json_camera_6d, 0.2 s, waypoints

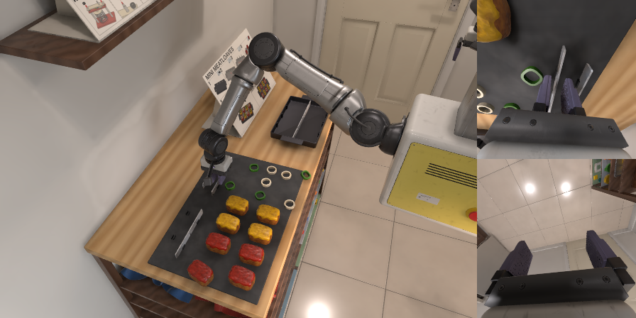R 833 -359 1262, 5 70 71, -88 -31 36, 94. L -73 67 1267, 5 70 71, -92 -24 30, 20. Base. Camera 992, -5 -70 -72
{"right": {"position": [0.833, -0.359, 1.262], "rotation": [-0.468, 0.648, -0.601, -0.882, -0.306, 0.358], "gripper": 0.094}, "left": {"position": [-0.073, 0.067, 1.267], "rotation": [-0.377, 0.676, -0.633, -0.925, -0.237, 0.298], "gripper": 0.020}, "base": [0.000, 0.000, 0.000]}

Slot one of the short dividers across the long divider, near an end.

{"right": {"position": [0.833, -0.359, 1.262], "rotation": [-0.468, 0.648, -0.601, -0.882, -0.306, 0.358], "gripper": 0.094}, "left": {"position": [-0.073, 0.074, 1.274], "rotation": [-0.377, 0.675, -0.634, -0.925, -0.238, 0.297], "gripper": 0.015}, "base": [0.000, 0.000, 0.000]}
